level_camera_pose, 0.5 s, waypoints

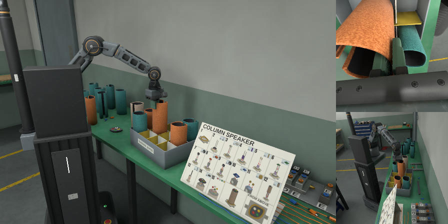R -68 441 1234, 0 100 0, -70 0 -71, 7. Base. Camera 707, 1 36 93, 100 -2 0
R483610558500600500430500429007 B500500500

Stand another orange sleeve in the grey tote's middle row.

R483630558500600500430500429020
